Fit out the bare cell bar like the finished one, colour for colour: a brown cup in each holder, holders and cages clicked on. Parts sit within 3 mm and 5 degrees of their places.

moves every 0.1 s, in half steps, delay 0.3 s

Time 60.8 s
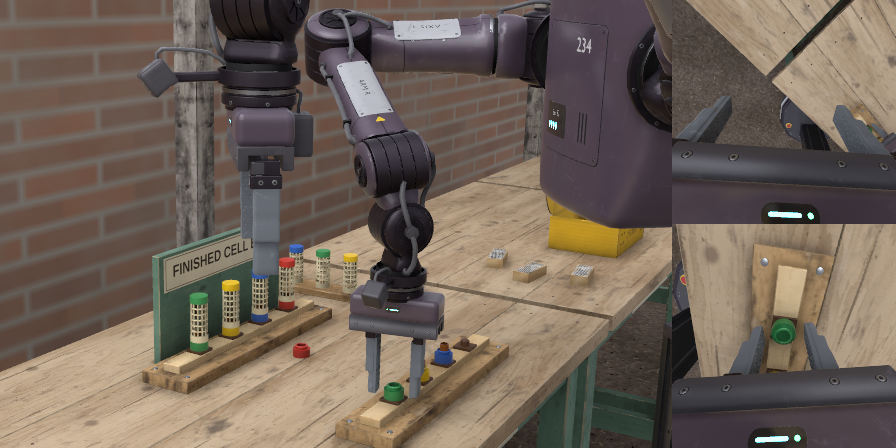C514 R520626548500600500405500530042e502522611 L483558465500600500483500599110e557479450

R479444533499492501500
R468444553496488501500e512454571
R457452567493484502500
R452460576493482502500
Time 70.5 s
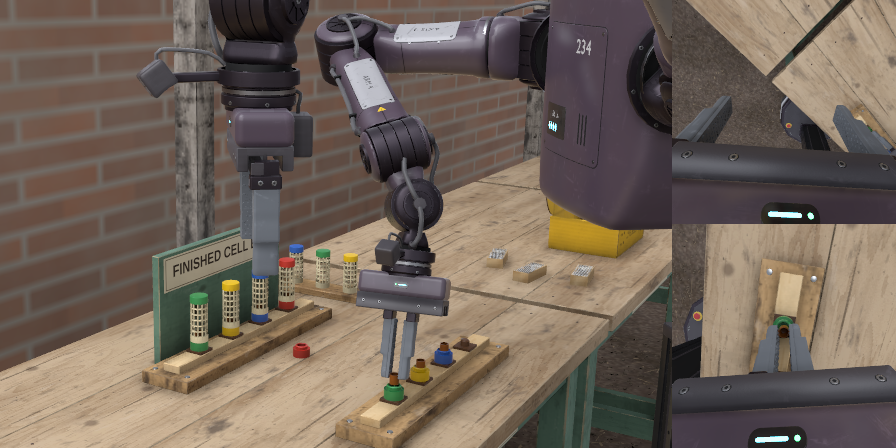C514 R520621549491595472404500529011e506525634 L483558464500600500483500599110e557479450

R503498503
R501496501
R500496500
hold
R501500499
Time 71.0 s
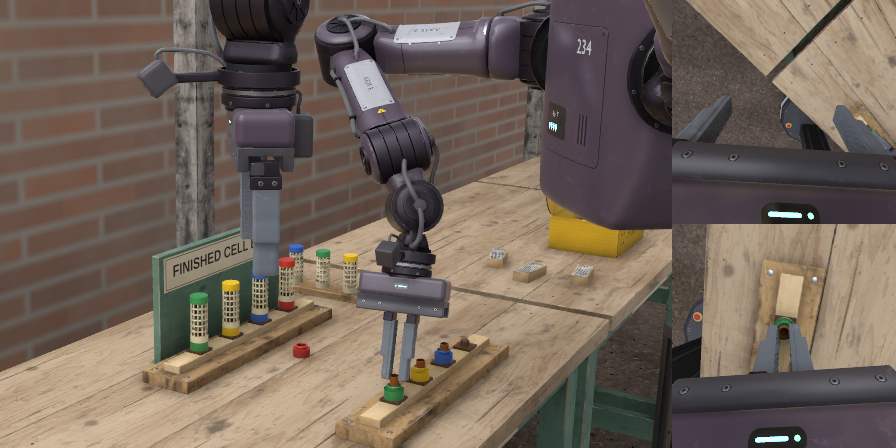C514 R520622548491595471404500529011e506525634 L483558464500600500483500599110e557479450

R501504499
R501506501
R501506501
hold
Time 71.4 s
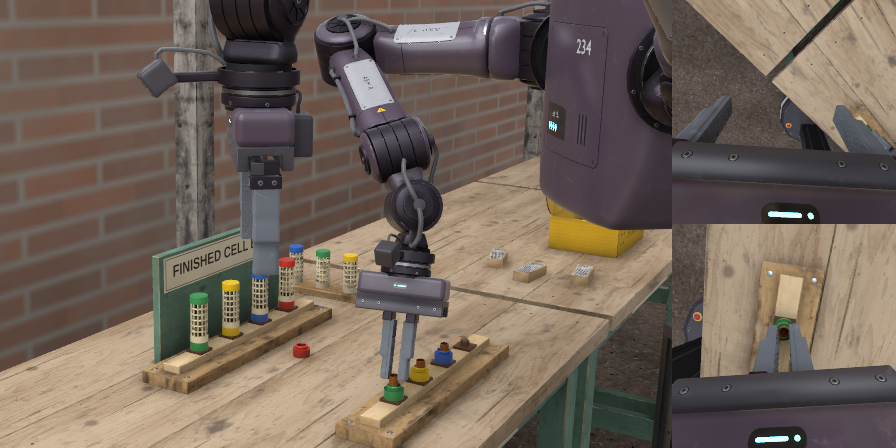C514 R520622548491595472404500529011e506525633 L483558464500600500483500599110e557479450

hold
R501500501
hold
R501500501500500500515
hold
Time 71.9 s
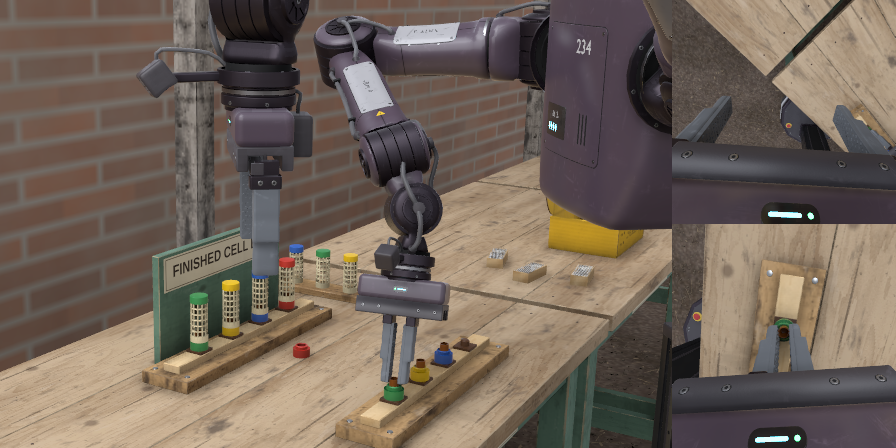C514 R520623548491595472404500529011e506525633 L483558465500600500483500599110e557479450

hold
hold
R501496501
R501484501
R499472501500500500516e499478501
